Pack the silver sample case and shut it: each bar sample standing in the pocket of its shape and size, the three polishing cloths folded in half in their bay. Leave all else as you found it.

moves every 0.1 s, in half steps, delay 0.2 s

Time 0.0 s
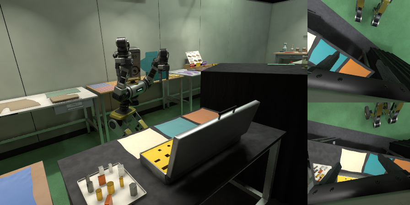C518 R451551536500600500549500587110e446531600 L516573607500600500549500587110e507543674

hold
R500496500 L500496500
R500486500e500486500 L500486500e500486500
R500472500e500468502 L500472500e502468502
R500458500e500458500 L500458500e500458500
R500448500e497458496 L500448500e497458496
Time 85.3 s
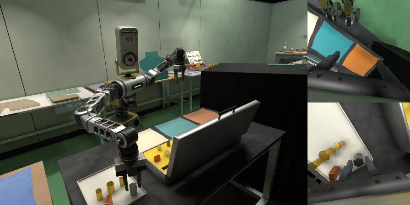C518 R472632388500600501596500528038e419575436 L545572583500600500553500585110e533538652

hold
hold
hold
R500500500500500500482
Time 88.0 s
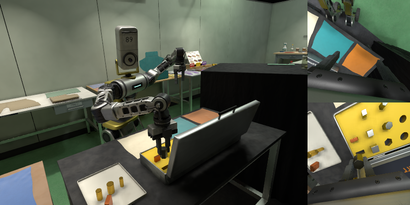C518 R506608411500600500588500547027e441569436 L544572583500600500553500585110e533538652

R569498549500488500500
R567502546500488498500
R554518537500490498500
R537532525500494500500
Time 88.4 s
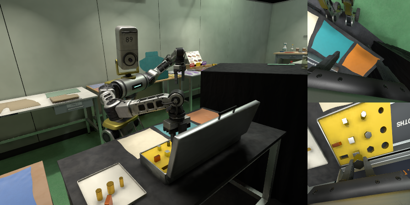C518 R521608421500600500584500555027e454569441 L545572583500600500553500585110e534538652

R519538512e511510507
R505536505
R500528500
R498520500
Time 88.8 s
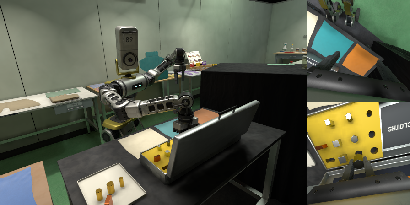C518 R530614427500600500581500559027e461571444 L545572583500600500553500585110e533538652

R500510500
hold
hold
hold
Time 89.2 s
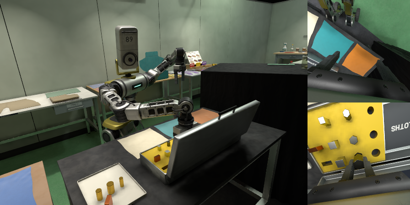C518 R530619427500600500581500559027e460573444 L545572583500600500553500585110e534538652

hold
R500500500
R500502500
R500504500
R500504500
R500504500
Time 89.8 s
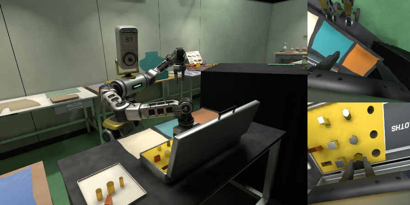C518 R530619427500600500581500559027e460573444 L545572583500600500553500585110e534538652

R500506500
R500506500
R500508500
R500508500
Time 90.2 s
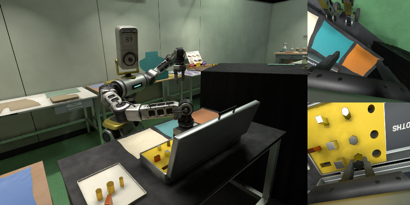C518 R530621427500600500581500559027e460574444 L545572583500600500553500585110e534538652

R500510500
R500510500
R500510500
R500508502
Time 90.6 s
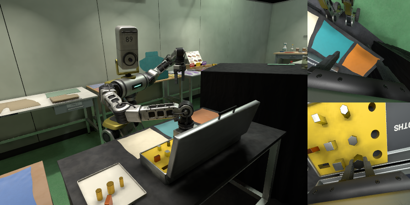C518 R530623427500600500581500559027e460575444 L545572583500600500553500585110e534538652

R500506502
R500502500
R500500500
hold
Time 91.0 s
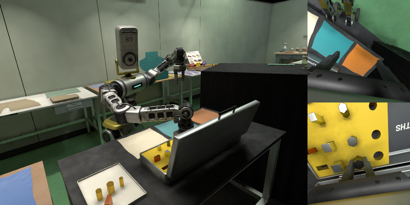C518 R530625427500600500581500559027e460576444 L545572583500600500553500585110e534538652

hold
R500500500500500500510
R500500500500500500508
hold
hold
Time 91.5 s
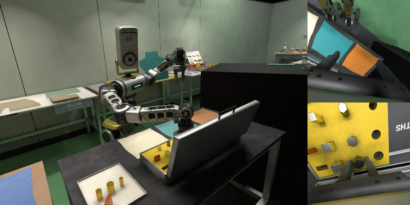C518 R530625427500600500581500559037e460576444 L545572583500600500553500585110e534538652

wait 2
R500486500
R498470500
R496452498
R489446495500498500503
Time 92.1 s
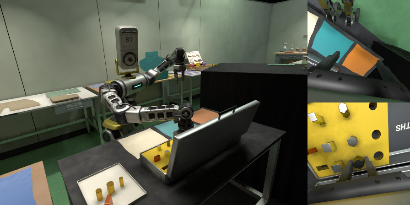C518 R530624427500600500581500559035e460576444 L545572583500600500553500585110e534538652

R466458482500490500500
R439478468500482500500
R426492461500478500500e431492471
R424500461500478500505
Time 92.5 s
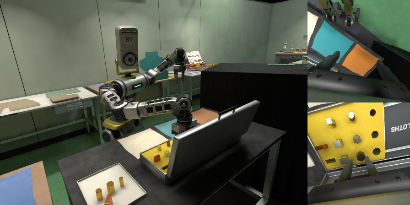C518 R527614425500600500579500562038e457572442 L545572584500600500553500585110e534538652

R424502461500478500500
R422504460500478502500
R422502460500480502500
R422502460500480500505
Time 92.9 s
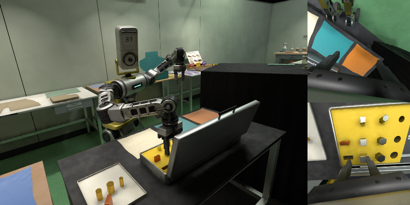C518 R508613416500600500566500575043e438571436 L545572583500600500553500585110e534538652

R424502459500478500500
R425502457500478500500
R429504451500478500500
R432504447500476500500
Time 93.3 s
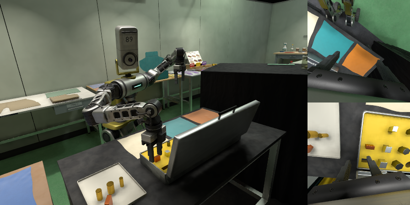C518 R493614408500600499555500584048e427571435 L545572583500600500553500585110e534538652

R434502444500474502500
R437502442500474502500
R437504442500474500500
R437504440500474500500
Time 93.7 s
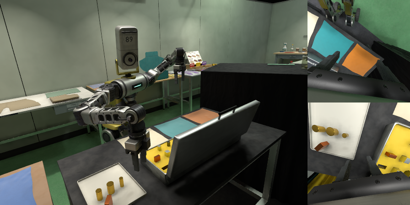C518 R478614397500600500539500592048e418571435 L545572583500600500553500585110e534538652

R437502440500474500500
R437502442500474500500
R436508444498472502500
R442514447498474502500
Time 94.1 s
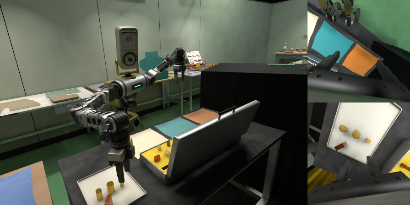C518 R465615384500600500520500598048e416570436 L545572583500600500553500585110e533538652

R462532463500484500500
R482550482500492500500e504506500
R495558493
R498554498
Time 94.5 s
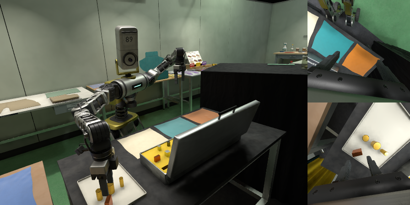C518 R453619373500600500503499600048e417571435 L545572583500600500553500585110e533538652

R500542500
R500530500
R500520500
R500514500
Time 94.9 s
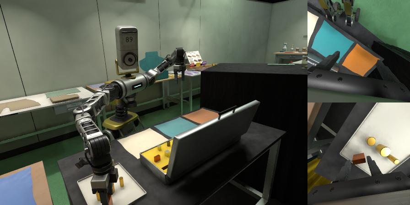C518 R452630372500600500502500600048e418573436 L545572583500600500553500585110e534538652

hold
hold
hold
R500500500500500500483
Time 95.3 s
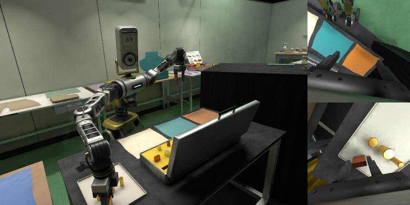C518 R452633372500600500502500600048e418575436 L545572583500600500553500585110e533538652

hold
hold
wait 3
R500482500500500500504
R500462500
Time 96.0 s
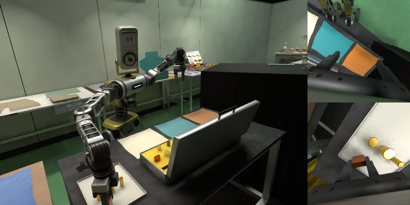C518 R452633372500600500502500600038e418575436 L545572583500600500553500585110e533538652

R500436500
R502420502
R505414505
R513420512500502500500
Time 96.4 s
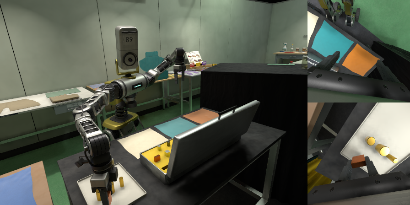C518 R452626372500600500502500600038e417572436 L545572583500600500553500585110e533538652

R522442519500512500500
R529466526500522500500
R538484533500528500500
R544492538500530500500
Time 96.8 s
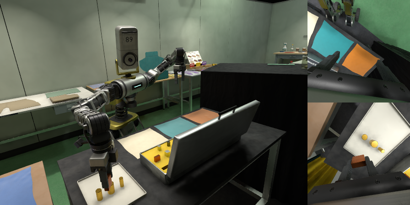C518 R455610375500600500506500600038e418567435 L545572583500600500553500585110e534538652

R546498540500530500500
R545500542500530500500
R547500542500530500500e502500500
R550498540500530498500e508496499
